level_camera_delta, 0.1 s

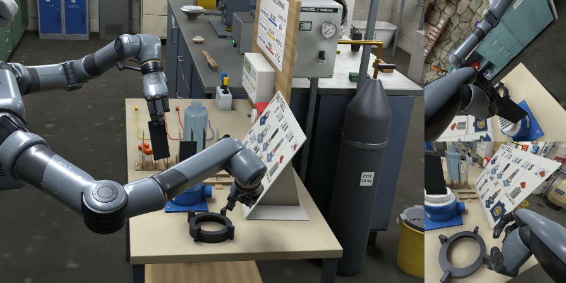R 107 783 1398, -31 93 20, 55 0 83, 7, tips 17 30 107, 25 62 109, 6 44 75, -13 40 67. L -124 638 1621, 19 98 -1, -21 5 98, 0, tips 17 -40 123, 24 -53 125, 6 -52 124, -13 -42 57. Camera 1744, 2 39 92, 100 -6 0

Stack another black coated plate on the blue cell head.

R500500500500500500499t500499500i500500500m500500500r500500499 L504501478499513499500t502483493i499510496m500508496r500501501
